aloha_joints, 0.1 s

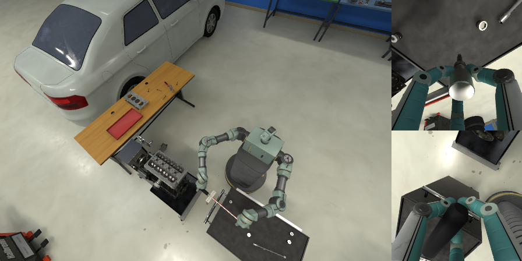R joints 112 31 -111 74 128 -87 -115, 651 -222 1014, 25 3 -97, -97 0 -25, 4, tips 0 -10 147, 9 5 146, -9 5 146. L joints 92 19 -65 59 121 -137 -4, 660 186 1040, 16 5 -99, 2 100 6, 15, tips 0 24 145, 12 -5 146, -9 -3 145. Torso joints 320. Base. Camera 800 14 2515, -34 -37 -87, -63 77 -9
[1.612, 0.332, -1.128, 1.036, 2.113, -2.395, -0.076, 0.10, 0.000, 0.024, 0.145, 0.012, -0.005, 0.146, -0.009, -0.003, 0.145, 1.949, 0.542, -1.943, 1.287, 2.232, -1.523, -2.000, 0.03, 0.000, -0.010, 0.147, 0.009, 0.005, 0.146, -0.009, 0.005, 0.146, 0.320, 0.000, 0.000, 0.000]

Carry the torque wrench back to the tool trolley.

[1.616, 0.333, -1.132, 1.040, 2.119, -2.400, -0.071, 0.19, -0.001, -0.012, 0.121, -0.014, 0.018, 0.122, 0.021, 0.020, 0.115, 1.953, 0.544, -1.943, 1.290, 2.235, -1.525, -1.997, 0.00, 0.000, -0.007, 0.146, 0.008, 0.005, 0.146, -0.008, 0.000, 0.145, 0.320, -0.002, 0.007, 0.003]
